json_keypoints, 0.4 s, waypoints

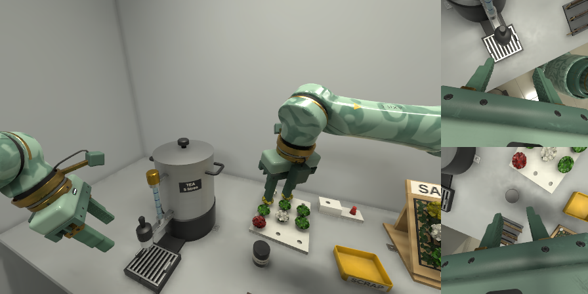R 486 -277 1005, 20 -2 -98, -7 -100 0, 40. L 543 102 971, 7 -43 -90, -99 -17 0, 66. Base. Head -20 23. Camera 216 -32 1270, 86 -31 -39, -34 -94 0
{"right": {"points": [462.8, -275.0, 1122.6, 488.5, -246.8, 1004.9, 484.5, -306.7, 1005.0]}, "left": {"points": [535.1, 152.8, 1079.7, 500.8, 94.5, 971.6, 585.6, 108.7, 971.3]}, "base": [0.0, 0.0, 0.000], "head": [-0.349, 0.401]}

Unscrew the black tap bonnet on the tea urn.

{"right": {"points": [462.5, -283.7, 1108.2, 494.9, -261.0, 992.2, 490.8, -310.8, 992.1]}, "left": {"points": [576.9, 109.4, 1046.8, 537.2, 54.9, 938.6, 623.1, 59.6, 938.9]}, "base": [0.2, 0.2, 0.001], "head": [-0.346, 0.401]}
